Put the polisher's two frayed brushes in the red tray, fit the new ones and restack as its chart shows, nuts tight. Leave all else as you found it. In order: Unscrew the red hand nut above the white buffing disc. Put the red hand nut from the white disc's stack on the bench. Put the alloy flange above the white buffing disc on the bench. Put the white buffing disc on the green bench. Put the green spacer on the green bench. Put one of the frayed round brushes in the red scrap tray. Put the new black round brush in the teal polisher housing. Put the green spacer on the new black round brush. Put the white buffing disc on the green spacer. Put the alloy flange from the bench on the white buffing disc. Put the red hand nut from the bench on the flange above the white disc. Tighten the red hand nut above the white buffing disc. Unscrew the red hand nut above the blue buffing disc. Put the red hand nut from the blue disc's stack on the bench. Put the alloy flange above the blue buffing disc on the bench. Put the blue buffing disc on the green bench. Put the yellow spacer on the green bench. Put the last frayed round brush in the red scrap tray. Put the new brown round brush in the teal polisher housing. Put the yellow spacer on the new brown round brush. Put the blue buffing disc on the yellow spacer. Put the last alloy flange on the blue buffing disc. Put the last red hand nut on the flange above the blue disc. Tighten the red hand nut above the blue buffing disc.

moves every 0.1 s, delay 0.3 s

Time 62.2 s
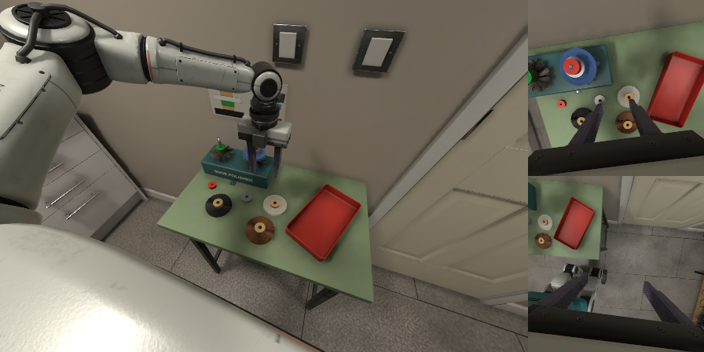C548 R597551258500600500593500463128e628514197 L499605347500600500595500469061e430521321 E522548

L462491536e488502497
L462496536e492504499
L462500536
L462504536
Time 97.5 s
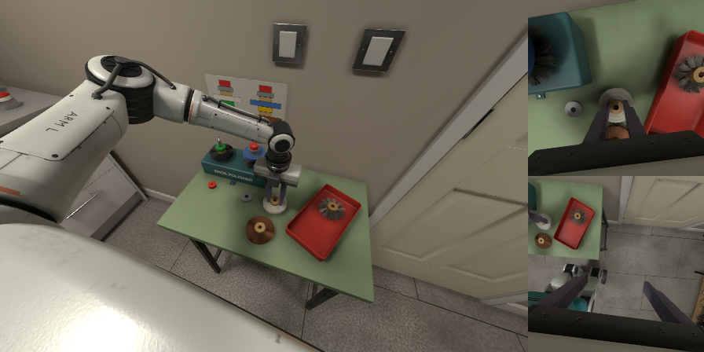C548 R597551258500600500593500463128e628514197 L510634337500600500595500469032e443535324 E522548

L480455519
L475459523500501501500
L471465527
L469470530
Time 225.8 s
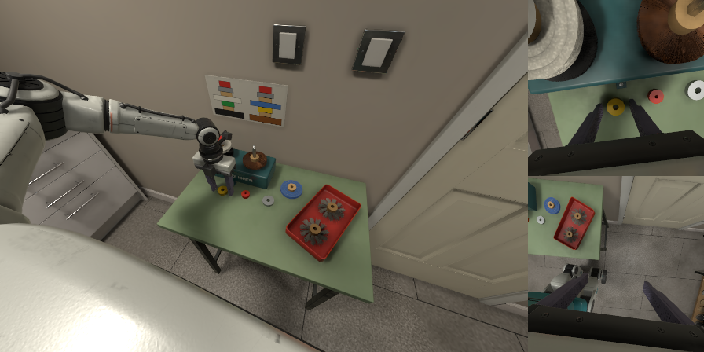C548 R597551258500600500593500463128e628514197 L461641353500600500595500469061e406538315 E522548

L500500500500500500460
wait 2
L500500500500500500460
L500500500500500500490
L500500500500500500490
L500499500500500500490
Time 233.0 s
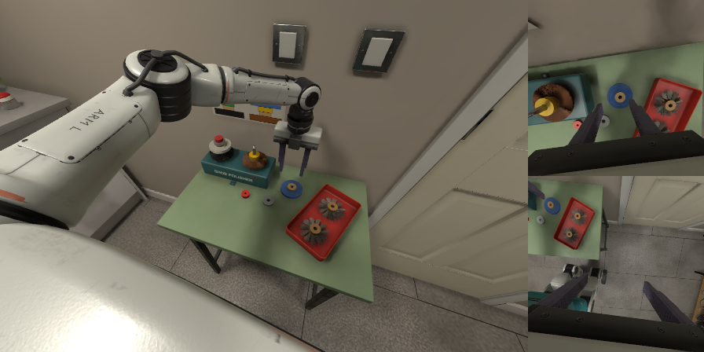C548 R597551258500600500593500463128e628514197 L525620357500600500595500469061e460533323 E522548

L500507500
hold
hold
L500500500
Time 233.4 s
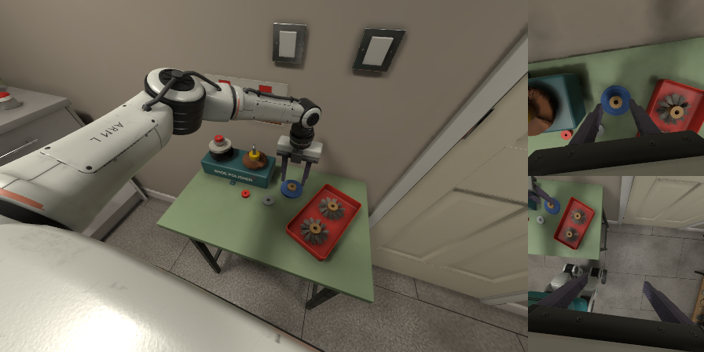C548 R597550258500600500593500463128e628514197 L527629355500600500595500469061e464539322 E522548

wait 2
L500507500
L500514499
L500518499
L500516500
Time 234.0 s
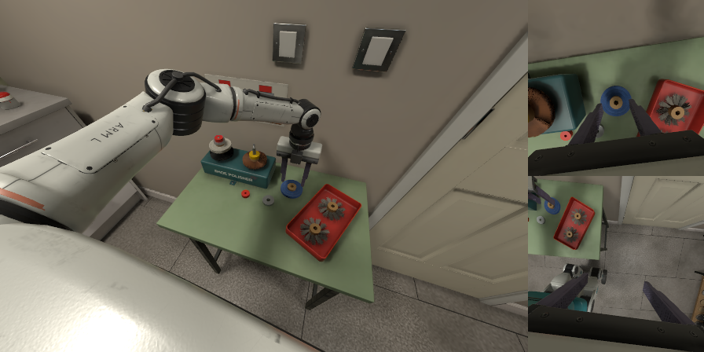C548 R597550258500600500593500463128e628514197 L527630356500600500595500469061e464539322 E522548

L500511500
L500505500
L500502500
hold
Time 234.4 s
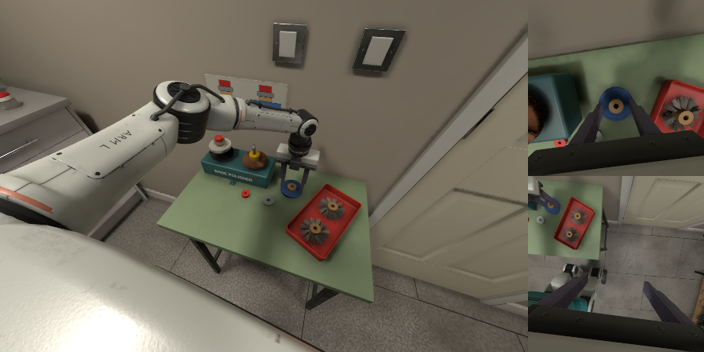C548 R597551258500600500593500463128e628514197 L527637355500600500595500469061e465544322 E522548

L500500500500500500460
L500500500500500500460
L500500500500500500460
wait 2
L500500500500500500460
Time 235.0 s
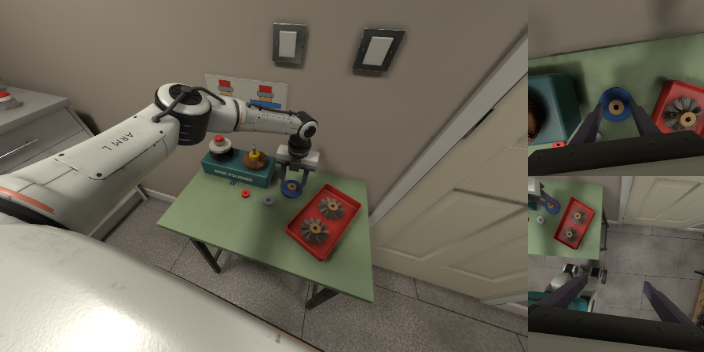C548 R597551258500600500593500463128e628514197 L527638356500600500595500469061e465545322 E522548

hold
hold
L500499500
L500493500
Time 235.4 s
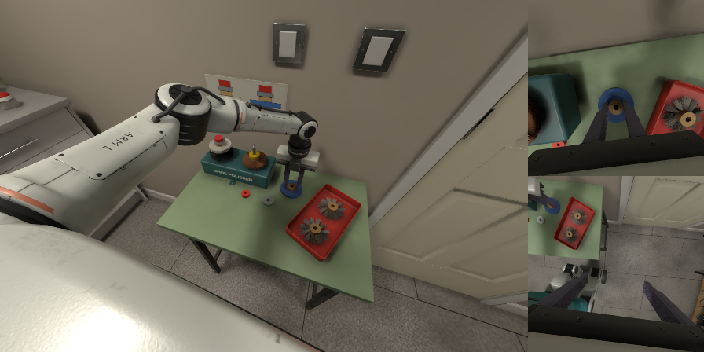C548 R597551258500600500593500463128e628514197 L527638356500600500595500469032e465545322 E522548

L500484500
Re501500500 L498471501e495481502
L495460503e491474502
L490454506e486473502
L486454507e485476502
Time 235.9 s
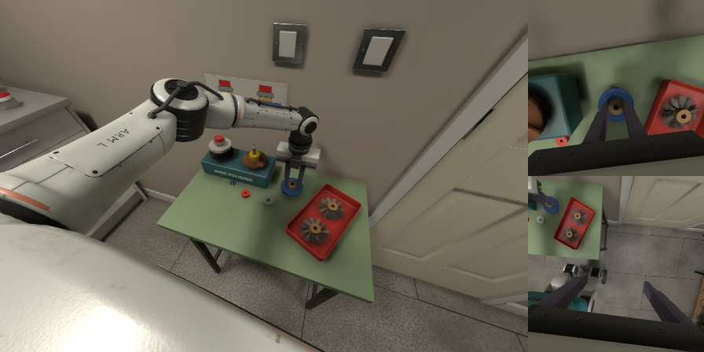C548 R597551258500600500593500463128e628514197 L527633355500600500595500469032e464543322 E522548

L480455510e482476501
L476457513
L472461515
L468466517
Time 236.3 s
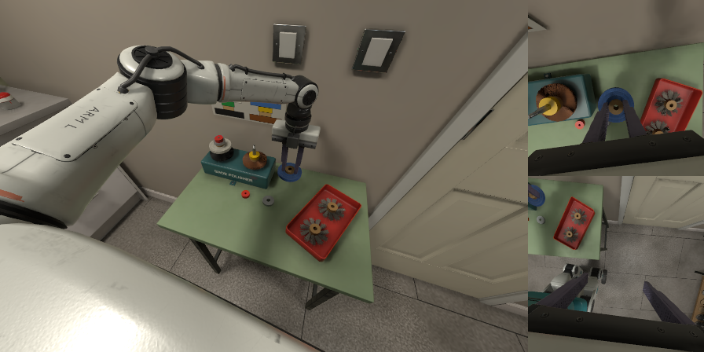C548 R597551258500600500593500463128e628514197 L523616358500600501595500469032e458532323 E522548

L464472520
L462477521
L461486521500501501500e480494499
L463495520e483496499
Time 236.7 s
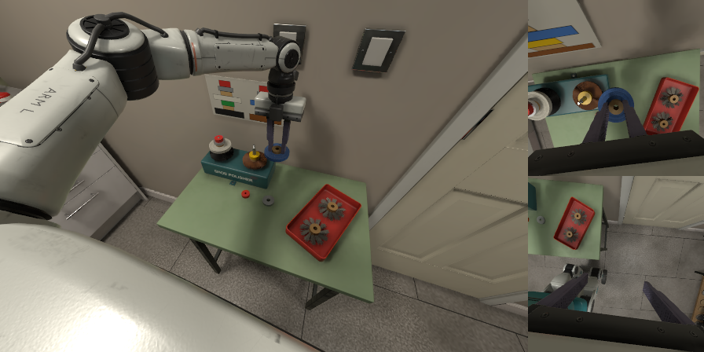C548 R597551258500600500593500463128e628514197 L509597365501600500595500469032e448524323 E522548

L475504514
L488509508
L496508503
hold
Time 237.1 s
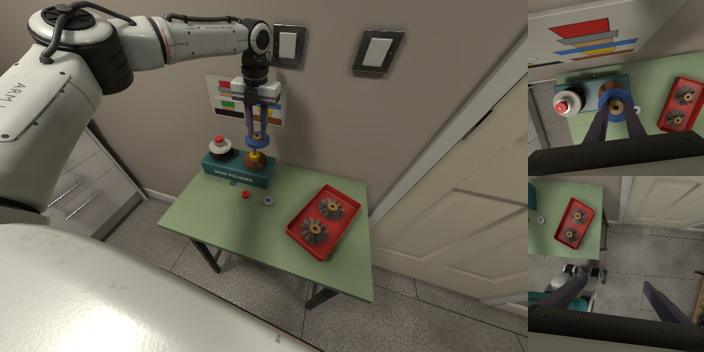C548 R597551259500600500593500463128e628514197 L493593374500600500595500468032e439522322 E522548

hold
hold
L500505500
L500510500
L500515500
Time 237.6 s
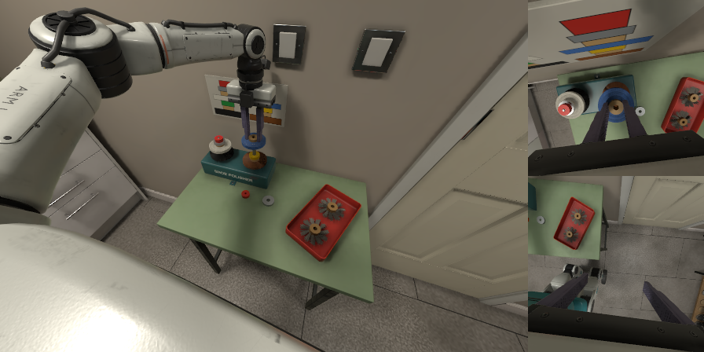C548 R597551258500600500593500463128e628514197 L491595375500600500595500468032e438523322 E522548

L500517500500499499500
L500518500
L500517500500499500500
L500515500
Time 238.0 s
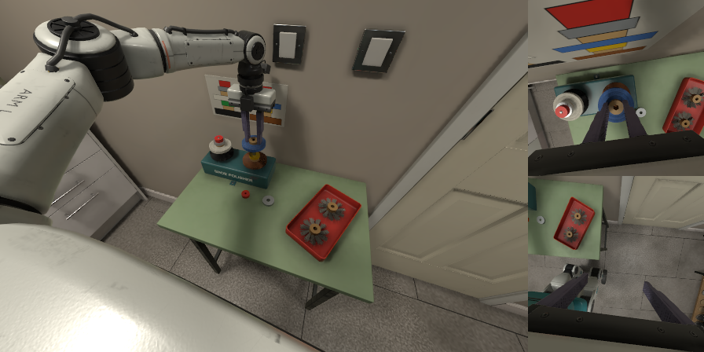C548 R597551258500600500593500463128e628514197 L491599375500600500595500468032e438525323 E522548

L500512500500499500500
L500509500
L500506500
hold
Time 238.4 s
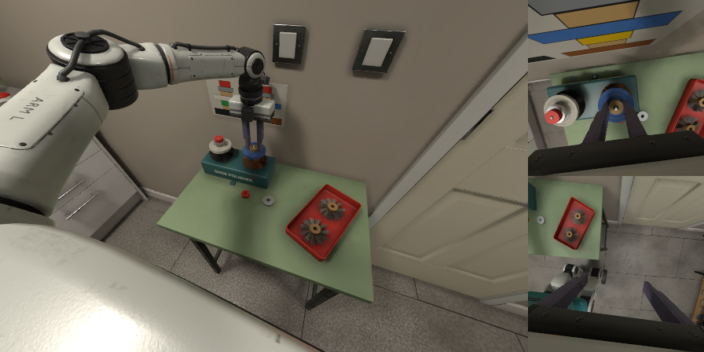C548 R597551258500600500593500463128e628514197 L491607375500600500595500469032e437529323 E522548

hold
L500501500500500500529
hold
hold
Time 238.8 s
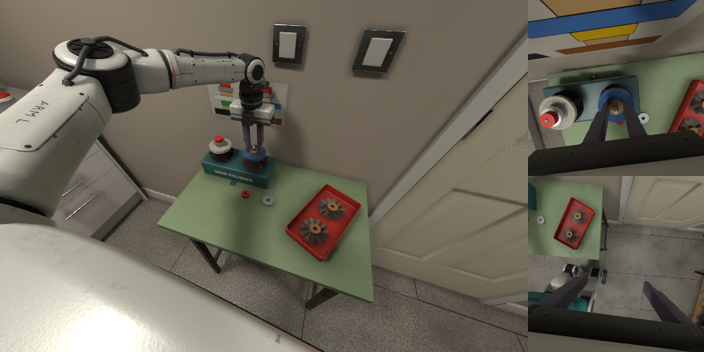C548 R597551258500600500593500463128e628514197 L491609375500600500595500470032e437530324 E522548

hold
hold
hold
L500498500
L500491500
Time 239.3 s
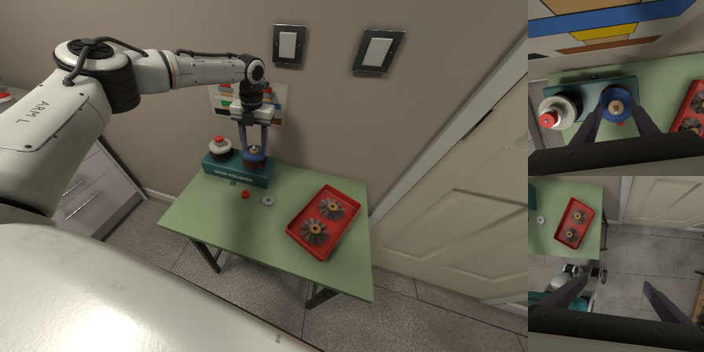C548 R597551258500600500593500463128e628514197 L491610375500600500595500470061e437530324 E522548

L500483500
L501476498e500487498
L502473494e499483497
L507477480
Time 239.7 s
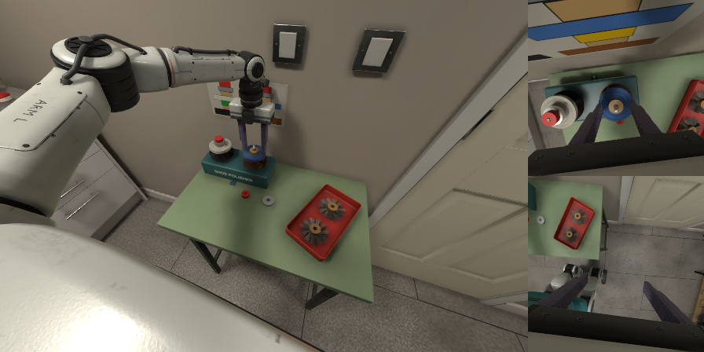C548 R597551258500600500593500463128e628514197 L491607375500600500595500470061e437530324 E522548

L514487465
L518500456
L519511452
L517523454499501500500
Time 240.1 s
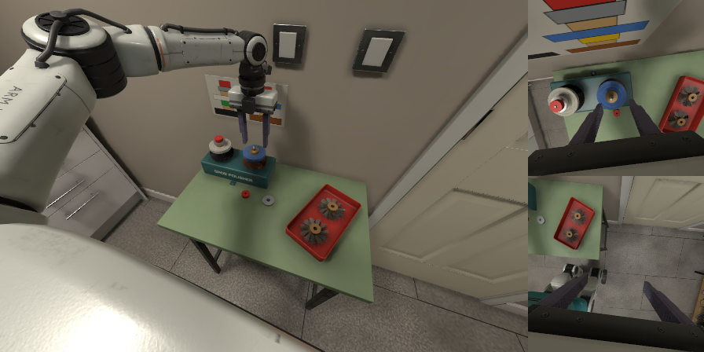C548 R597551258500600500593500463128e628514197 L494597369500600500595500470061e436523322 E522548

L515533460e504505502
L511543470
L508547480
L504549489
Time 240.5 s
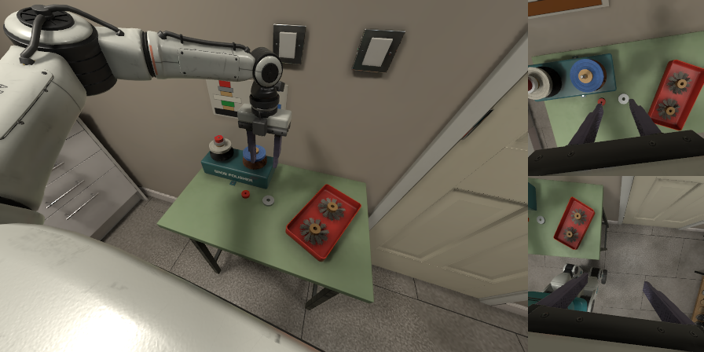C548 R597551259500600500593500463128e628514198 L502604349500600500595500469061e433522322 E522548

L502545497e509521504
L500535500e506514502
L500523500
L500512500
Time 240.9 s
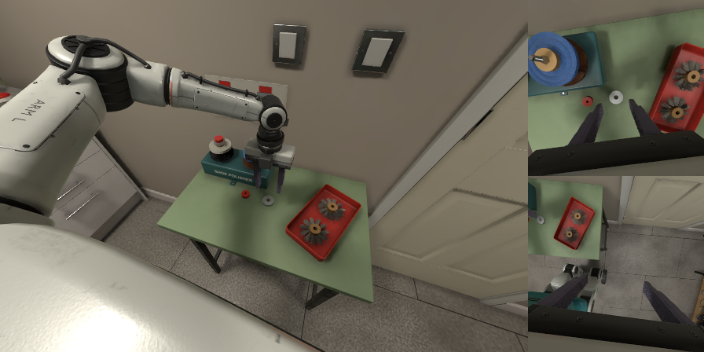C548 R597551258500600500593500463128e628514197 L505624342500600500595500469061e436529323 E522548

L500505501
hold
hold
hold
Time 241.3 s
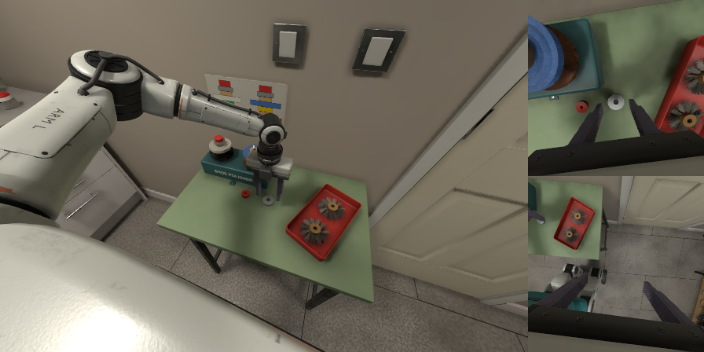C548 R597551258500600500593500463128e628514197 L505632342500600500595500469061e438534324 E522548

L500506500
L500513500
L500517499
L500516500
L499511500
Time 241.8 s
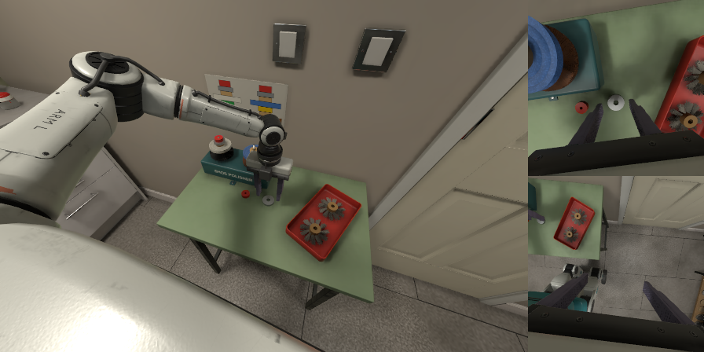C548 R597551259500600500593500463128e628514198 L505634342500600500595500469061e438535324 E522548

L500506500
hold
hold
L500499500500500500460
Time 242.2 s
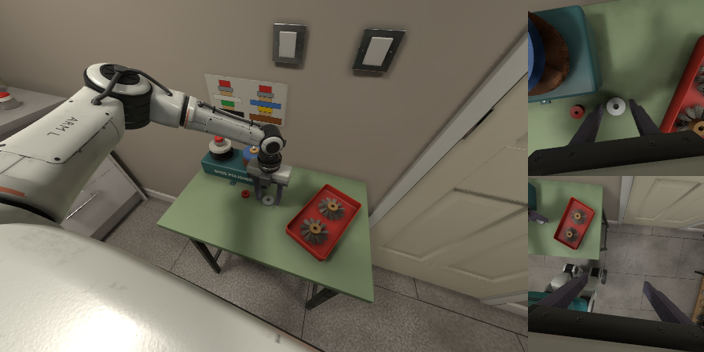C548 R597551258500600500593500463128e628514197 L504640342500600500595500469061e440538324 E522548

L500499500500500500460
L500500500500500500460
hold
L500500500500500500460
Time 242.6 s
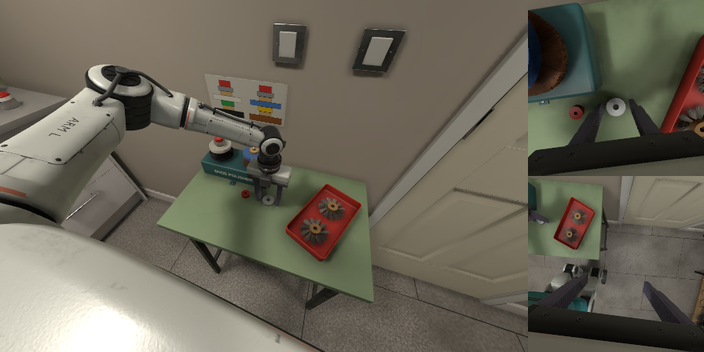C548 R597551258500600500593500463128e628514197 L505641342500600500595500469061e440539325 E522548

L500500500500500500490
L500499500500500500490
L500492500500500500490
L500481501
L499466503
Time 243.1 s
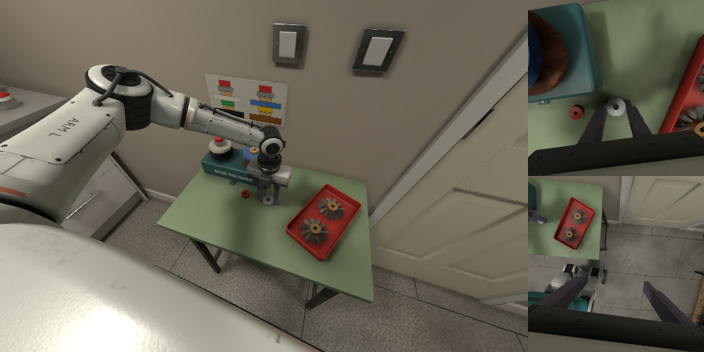C548 R597551258500600500593500463128e628514197 L505641342500600500595500469042e440539325 E522548

L498454505e491474497
L496447509e491472496
L494447514e490475495
L492450521
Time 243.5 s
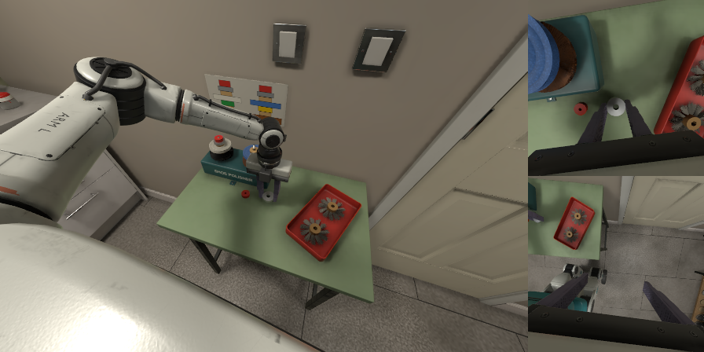C548 R597551258500600500593500463128e628514197 L504632342500600500595500469042e438535324 E522548

L490453527
L487460534
L484468540
L483479545
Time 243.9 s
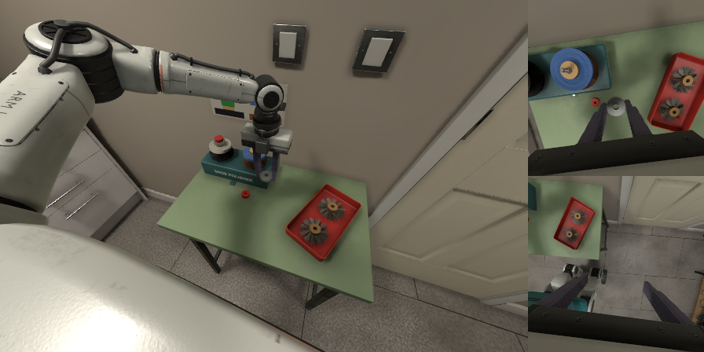C548 R597551259500600500593500463128e628514197 L502613347501600500595499469042e433524322 E522548

L483491545e512503502
L487503533e511504502
L493510519
L497508508
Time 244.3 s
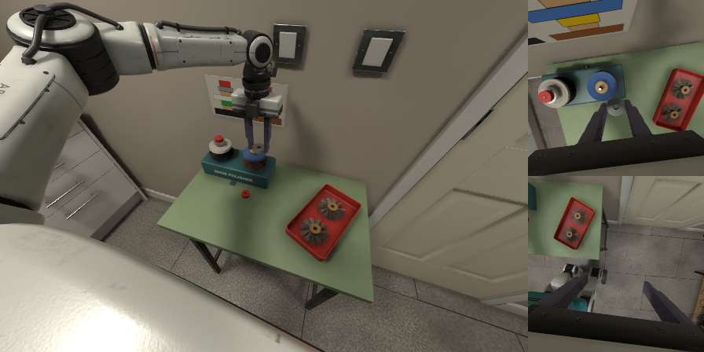C548 R597551258500600500593500463128e628514197 L495596365501600499595499469042e434522322 E522548

hold
L500501500
hold
hold
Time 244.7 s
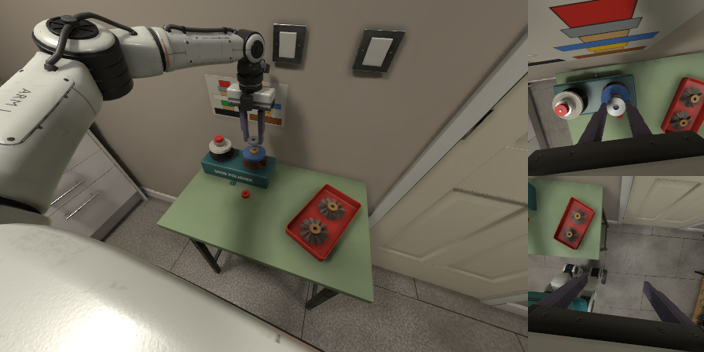C548 R597551258500600500593500463128e628514197 L491598375500600499595499469042e438524323 E522548

hold
L500503500
L500508500
L500513500
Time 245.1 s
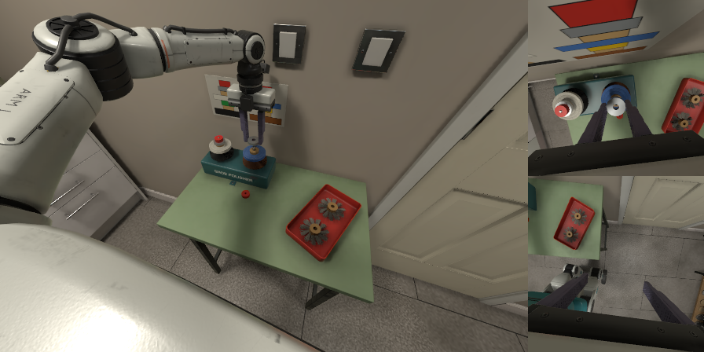C548 R597551258500600500593500463128e628514197 L491598375500600500595500469042e437524323 E522548

L500516500
L500514500
L500511500
L500507500
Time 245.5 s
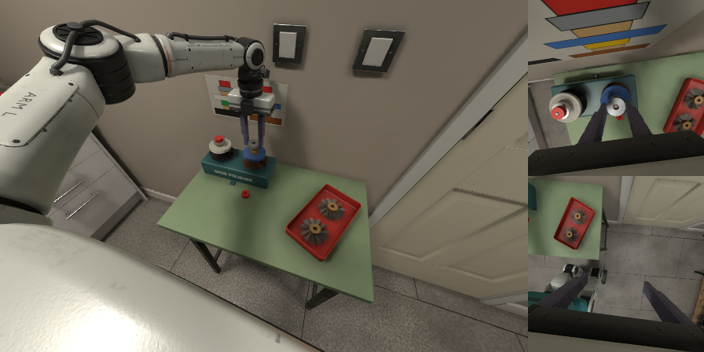C548 R597551258500600500593500463128e628514197 L491602375500600500595500469042e437526323 E522548

L500505500
hold
hold
hold
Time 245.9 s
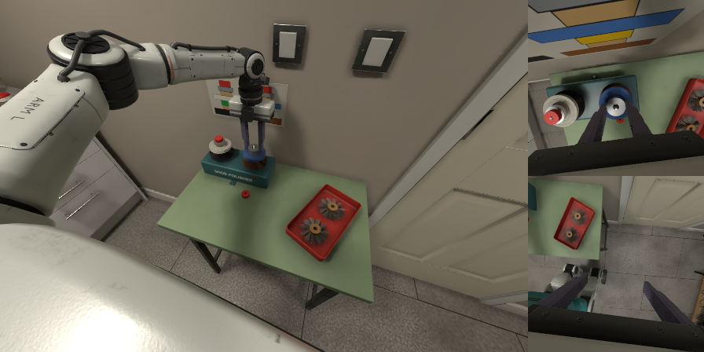C548 R597551258500600500593500463128e628514197 L491607375500600500595500469042e437528323 E522548

hold
L500501500500500500519
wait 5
L500496500
L500489500
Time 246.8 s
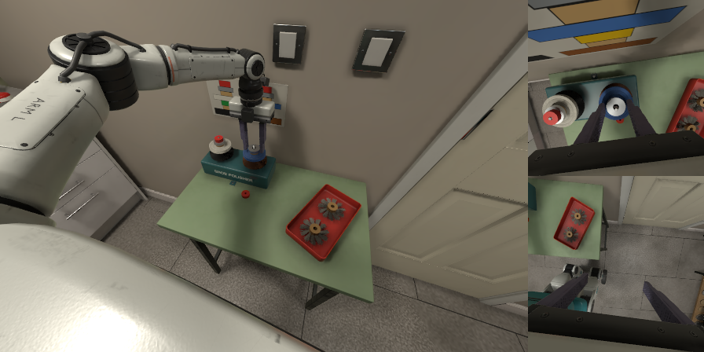C548 R597551258500600500593500463128e628514197 L491607375500600500595500469060e437529323 E522548

L500482499
L499476497
L495476486e488483496
L491482471
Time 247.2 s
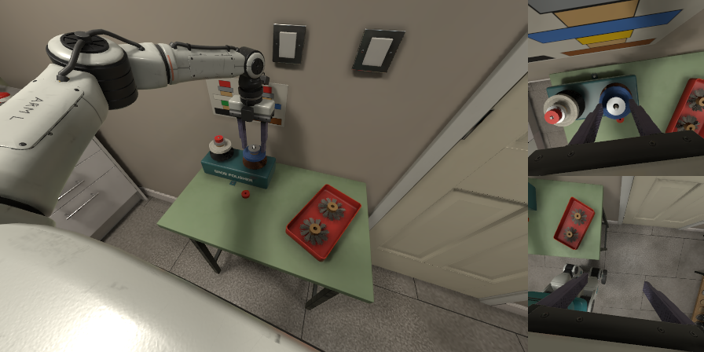C548 R597551258500600500593500463128e628514197 L491606375500600500595500469061e437528323 E522548

L487496460
L486511457
L487525462
L490536470e481508496
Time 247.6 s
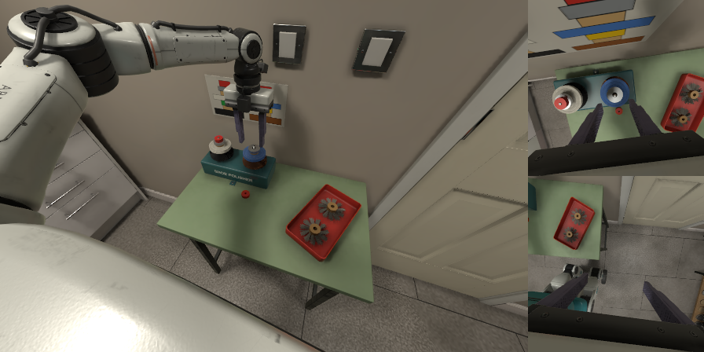C548 R597551258500600500593500463128e628514197 L489596368500600500595500469061e431522321 E522548

L493544479
L496547487
L498547493
L499544498
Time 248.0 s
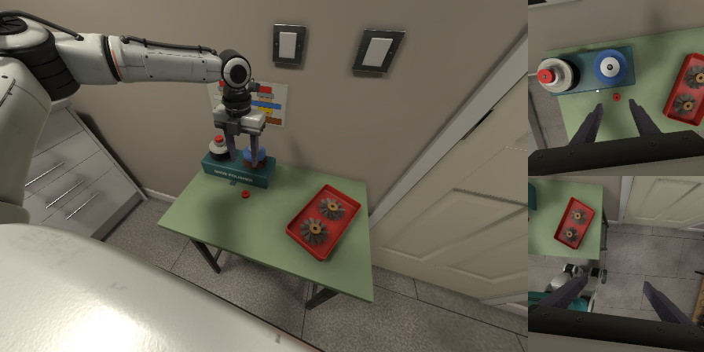C548 R597551258500600500593500463128e628514197 L484605352500600500595500469061e418523318 E522548

L500535500e507513504
L500524500
L500514501
L500507500
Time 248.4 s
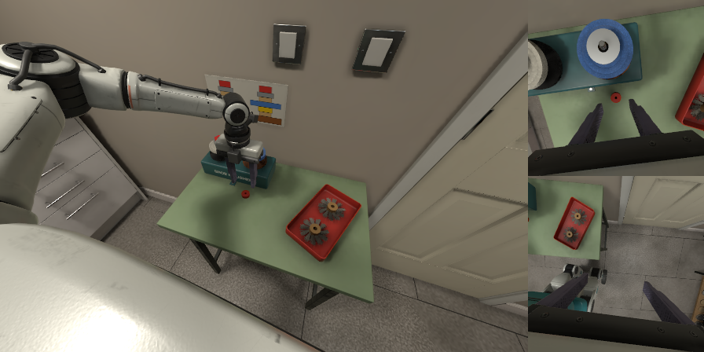C548 R597551258500600500593500463128e628514197 L483623348500600500595500469061e419532320 E522548

L500503500
hold
hold
hold
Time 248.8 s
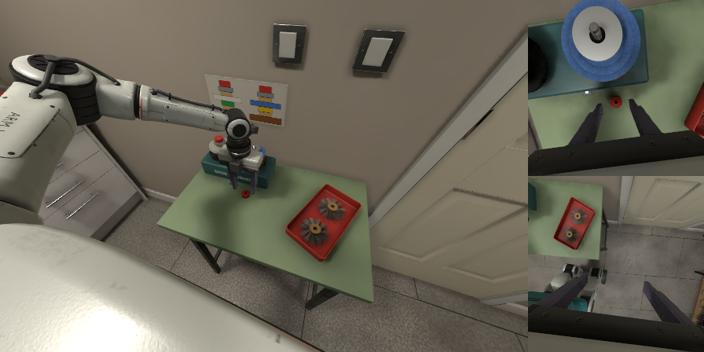C548 R597551258500600500593500463128e628514197 L483633349500600500595500469061e420534321 E522548

L500506500
L501513500
L501517500
L500516500
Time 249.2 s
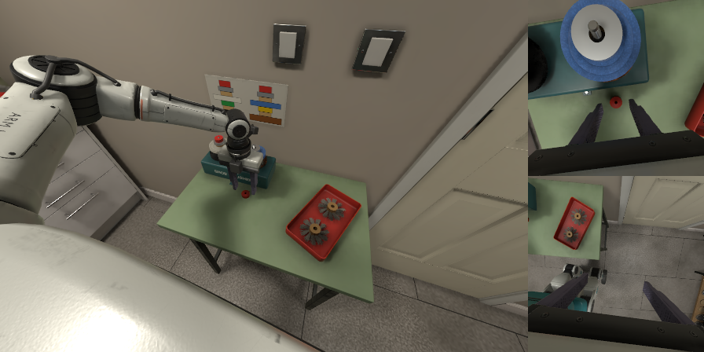C548 R597551258500600500593500463128e628514197 L483633349500600500595500469061e420535321 E522548

L500511499
L500506500
hold
hold
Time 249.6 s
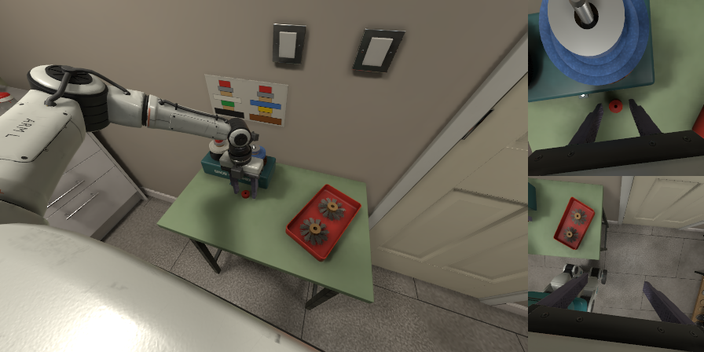C548 R597551258500600500593500463128e628514197 L483640348500600499595500469061e422538321 E522548

L500500500501500500460
L500500500501500500460
L499500500500500500460
hold
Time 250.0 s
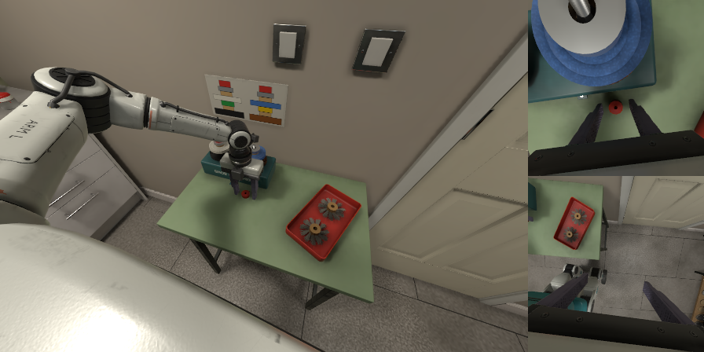C548 R597551258500600500593500463128e628514197 L483641349500600500595500469061e422539322 E522548

L500500500
hold
hold
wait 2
L500500500500500500461
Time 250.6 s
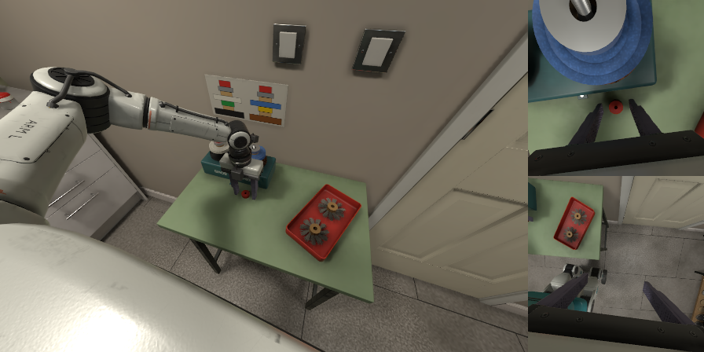C548 R597551258500600500593500463128e628514197 L483641349500600500595500469061e422539322 E522548

hold
hold
hold
hold
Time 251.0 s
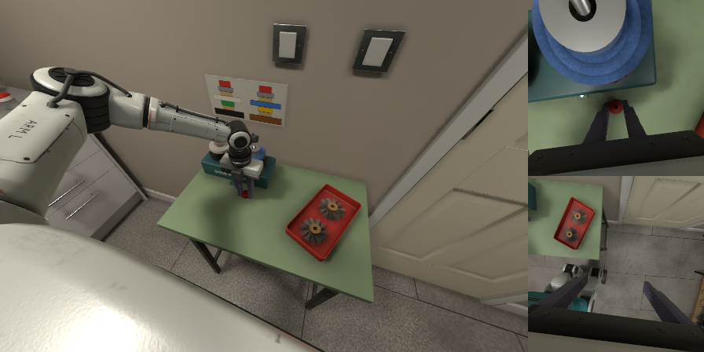C548 R597551258500600500593500463128e628514197 L483641349500600500595500469030e422539322 E522548

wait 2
L500492500500489500500
L500482500500477500500e498489499
L501468501500463500500e497482498
L501456502500453500500e494478496
L502449505499449500500e497476496
L503448508499448500500e500475496
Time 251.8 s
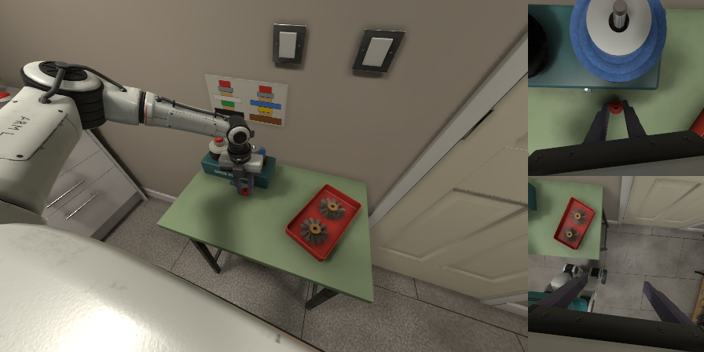C548 R597551258500600500593500463128e628514197 L483636349500600500600500492030e421537321 E522548

L505449514500448500500e504478497
L506451518500448500500e510478498
L508455526500447500500e518480500
L511462533500447500500e525485502
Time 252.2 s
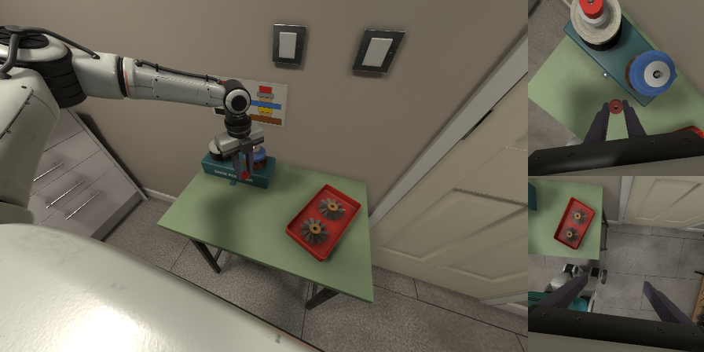C548 R597551259500600500593500463128e628514197 L484614352500600500577500564030e419526319 E522548

L513477539500448500500e533494505
L513492540500450500500e538502507
L510505530501459500500
L505511517502470500500
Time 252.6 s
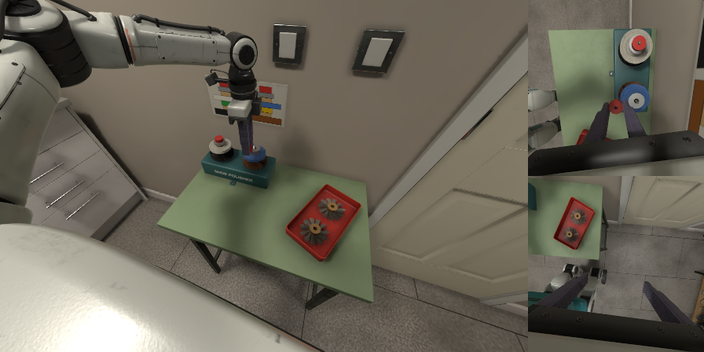C548 R597551258500600500593500463128e628514197 L488596364500600499509501600030e427518319 E522548

L501509507501484500500
L500504502
hold
hold
